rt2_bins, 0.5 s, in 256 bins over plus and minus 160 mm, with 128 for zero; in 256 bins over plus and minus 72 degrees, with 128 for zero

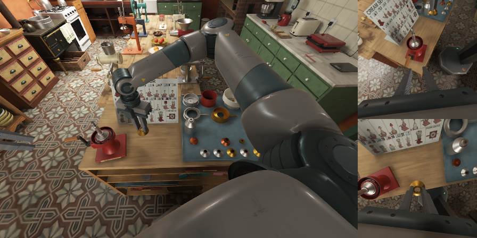R 533 -88 1074, -1 -1 -100, -77 -64 1, 27. L 649 316 1131, 4 -50 -86, -100 -8 0, 36. Base. Head -32 50. Camera 122 -39 1599, 54 -34 -77, -53 -85 0

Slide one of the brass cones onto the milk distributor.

0 180 200 168 128 128 128 255 128 128 128 128 128 128 184 128 128 128 128 128
